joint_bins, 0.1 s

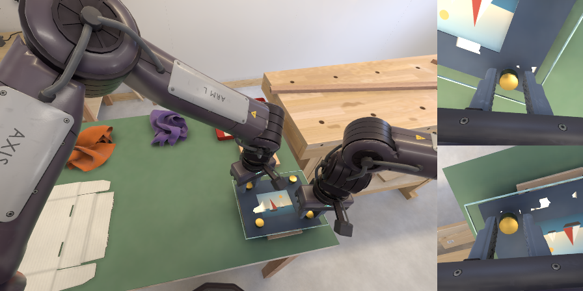R joints 96 62 -110 128 -77 -7 152, 356 -236 57, 0 0 -100, -4 100 0, 31. L joints 115 -12 -130 89 -45 25 -140, 436 -78 56, 0 0 -100, -47 88 0, 31. Torso joints 716. Base. Head 2 50. Camera 133 0 603, 64 2 -77, 4 -100 0

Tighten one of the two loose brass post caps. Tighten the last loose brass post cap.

130 128 125 128 130 128 116 85 123 131 134 126 119 125 134 75 128 128 128 128 128 128
